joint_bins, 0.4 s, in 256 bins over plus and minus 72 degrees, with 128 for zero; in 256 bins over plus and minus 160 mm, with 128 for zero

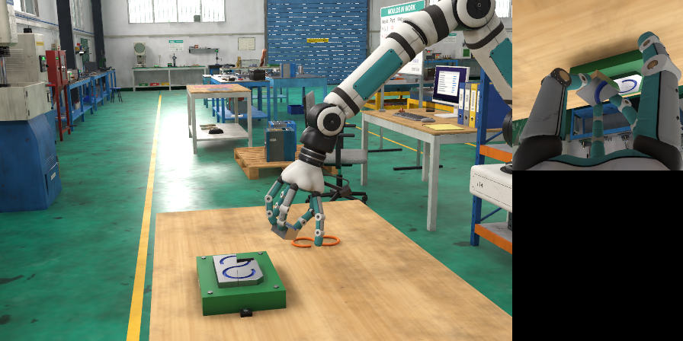R joints -4 29 102 0 26 -18, 691 40 131, 37 2 -93, 86 36 35, 41, tips 0 -30 147, 89 -29 145, 16 22 146, -16 23 146, -89 -29 145. Torso joints 669. Base. Camera 933 1227 520, -14 -97 -21, -99 15 -2

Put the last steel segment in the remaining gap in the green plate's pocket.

131 154 83 129 168 153 42 128 129 127 128 128 128 128 128 128 127 127 128 128 128 128 128 128 128 128
